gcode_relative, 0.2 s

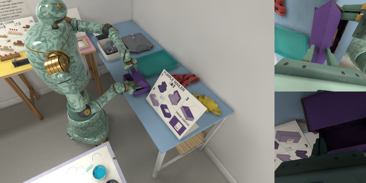R 541 -139 99, 89 26 -37, -27 96 1, 2. L 513 -24 165, 32 10 -94, -91 -27 -33, 38. Base. Camera 345 -1002 1058, 13 64 -76, 98 -20 0

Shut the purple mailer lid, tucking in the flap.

T1 G91 G1 X0.0 Y0.0 Z0.0 A0.0 B0.0 C0.0 S0.0
T2 G91 G1 X7.4 Y2.1 Z-5.3 A0.4 B-2.2 C0.4 S31.2
